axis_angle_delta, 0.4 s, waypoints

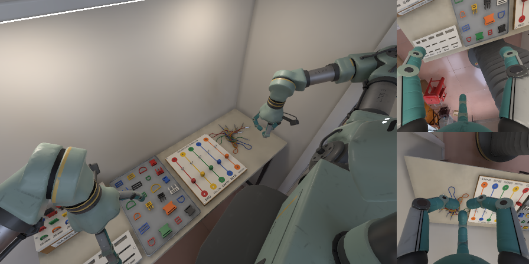R 271 -444 970, 2 1 -100, 56 83 2, 17, tips 0 -16 132, 14 8 132, -14 8 132. L 405 170 1070, 0 0 -100, 0 -100 0, 142, tips 0 82 147, 71 -41 147, -71 -41 147. Base. Camera 159 149 1537, 43 -54 -73, -78 -62 -1

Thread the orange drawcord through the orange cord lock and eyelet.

right position: -0.2 0.7 -0.9; rotation: 0.98 0.21 -0.05 1.8; gripper: 1.8; thumb: 0.0 0.0 0.0; index: 0.0 0.0 0.0; middle: 0.0 0.0 0.0
left position: 0.0 0.0 0.0; rotation: 0.25 -0.97 0.00 0.1
base: 0.0 0.0 0.0
